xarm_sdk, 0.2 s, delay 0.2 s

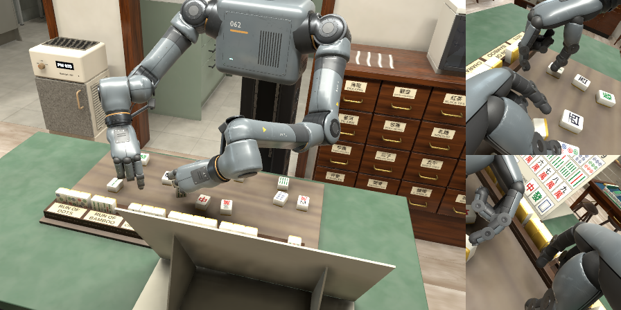R 624 -129 78, -2 6 -100, 79 61 2, 26, tips 16 17 123, 26 75 125, 6 43 75, -13 40 66. L 557 -23 74, -61 -47 -64, -70 69 16, 21, tips 17 -20 123, 26 -73 125, 6 -44 74, -13 -41 66. Base. Camera 1302 377 675, -79 -29 -53, -37 93 5
right.set_servo_cartesian([624.2, -128.7, 78.0, 178.7, -3.7, 127.8])
right.set_gripper_position(228)
right.move_thumb(16.1, 17.0, 123.1)
right.move_index(26.1, 75.1, 124.7)
right.move_middle(5.6, 43.4, 75.0)
right.move_ring(-13.1, 40.2, 66.3)
left.set_servo_cartesian([556.7, -23.1, 74.0, 166.2, -48.5, -124.3])
left.set_gripper_position(190)
left.move_thumb(17.1, -20.3, 123.2)
left.move_index(25.9, -72.6, 124.7)
left.move_middle(5.6, -44.0, 74.2)
left.move_ring(-13.1, -40.5, 66.3)
base.move(0.0, 0.0, 0.0)

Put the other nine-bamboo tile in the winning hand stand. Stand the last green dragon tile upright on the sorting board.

right.set_servo_cartesian([571.5, -155.8, 69.2, 176.5, 5.1, 142.3])
right.set_gripper_position(232)
right.move_thumb(16.3, 17.1, 123.1)
right.move_index(26.0, 74.6, 124.7)
right.move_middle(5.6, 43.5, 75.1)
right.move_ring(-13.2, 40.2, 66.4)
left.set_servo_cartesian([527.3, -12.6, 75.6, 169.9, -41.2, -131.1])
left.move_thumb(17.2, -20.4, 123.2)
left.move_index(25.5, -72.2, 124.7)
left.move_middle(5.6, -44.1, 74.3)
left.move_ring(-13.3, -40.6, 66.5)
